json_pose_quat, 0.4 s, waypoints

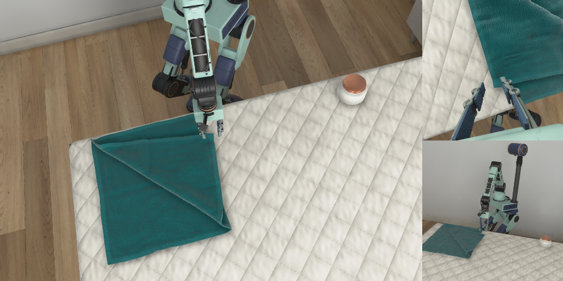R 419 309 718, 1 0 -100, 61 -79 0, 44. Camera 1014 790 2039, -37 -31 -88, -52 85 -8
{"arm": {"position": [0.419, 0.309, 0.718], "rotation": [0.001, 0.946, 0.323, 0.003], "gripper": 0.044}}

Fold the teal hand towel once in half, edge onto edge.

{"arm": {"position": [0.416, 0.308, 0.648], "rotation": [0.056, 0.945, 0.321, 0.020]}}
